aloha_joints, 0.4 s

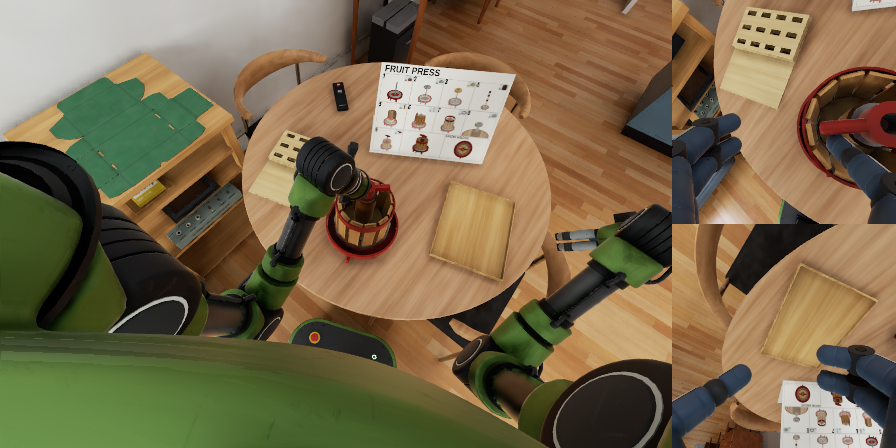R joints 30 7 125 -11 -90 -140, 490 -440 998, 30 13 -95, -38 92 0, 52, tips 0 -35 132, 12 34 133, -12 34 133. L joints -20 0 137 11 -108 114, 456 129 1014, 36 35 -86, 17 -94 -31, 75, tips 0 47 145, 12 -46 147, -12 -45 147. Torso joints 635. Base. Camera 90 16 1619, 41 12 -90, 29 -96 0
[-0.352, 0.005, 2.392, 0.188, -1.886, 1.986, 0.60, 0.000, 0.047, 0.145, 0.012, -0.046, 0.147, -0.012, -0.045, 0.147, 0.522, 0.126, 2.178, -0.196, -1.569, -2.438, 0.41, 0.000, -0.035, 0.132, 0.012, 0.034, 0.133, -0.012, 0.034, 0.133, 0.635, 0.000, 0.000, 0.000]

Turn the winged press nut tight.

[-0.331, 0.164, 2.188, 0.194, -1.841, 1.962, 0.59, 0.000, 0.046, 0.145, 0.012, -0.046, 0.147, -0.012, -0.046, 0.147, 0.522, 0.125, 2.178, -0.196, -1.569, -2.439, 0.41, 0.000, -0.034, 0.132, 0.012, 0.035, 0.133, -0.012, 0.034, 0.133, 0.635, 0.000, 0.000, 0.000]
